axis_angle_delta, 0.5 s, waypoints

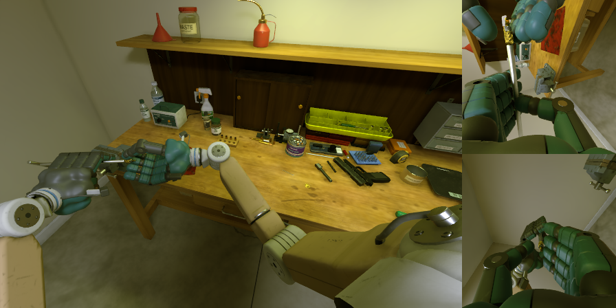R 627 23 294, 40 92 0, 15 -7 -99, 19, tips 0 -23 180, 43 21 183, 14 21 183, -14 21 183, -43 21 183. L 670 140 249, 81 -36 -46, -42 19 -89, 0, tips 0 -29 148, 43 -48 185, 14 -48 185, -14 -48 185, -43 -48 185. Camera 96 -39 694, 67 -36 -65, -46 -89 0

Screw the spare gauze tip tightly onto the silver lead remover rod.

right position: -0.2 0.2 -0.2; rotation: -0.40 -0.92 0.00 60.4; gripper: 2.0; thumb: 0.0 -0.1 0.0; index: 0.0 0.0 0.0; middle: 0.0 0.1 0.0; ring: 0.0 0.0 0.0; little: 0.0 0.0 0.0
left position: 0.0 0.0 0.0; thumb: 0.0 -0.5 -0.3; index: 0.0 1.1 -0.1; middle: 0.0 1.1 -0.1; ring: 0.0 1.1 -0.1; little: 0.0 1.1 -0.1
